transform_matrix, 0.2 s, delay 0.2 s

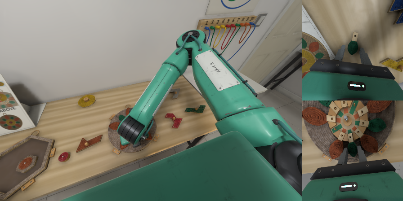R 333 -13 834, 23 0 -97, 0 -100 0, 30. L 531 790 823, -7 -11 -99, -85 53 0, 48. Base. Camera 129 -22 1343, 62 -22 -75, -33 -94 0
right matrix: 0.972 -0.003 0.234 0.333 -0.003 -1.000 0.002 -0.013 0.234 -0.002 -0.972 0.834; gripper: 0.030
left matrix: -0.529 -0.846 -0.072 0.531 -0.839 0.534 -0.105 0.790 0.127 0.004 -0.992 0.823; gripper: 0.048
base: 0.000 0.000 0.000

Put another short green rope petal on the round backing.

right matrix: 0.972 -0.004 0.234 0.333 -0.004 -1.000 0.002 -0.013 0.234 -0.003 -0.972 0.828; gripper: 0.028
left matrix: -0.529 -0.846 -0.070 0.530 -0.839 0.534 -0.104 0.790 0.126 0.004 -0.992 0.817
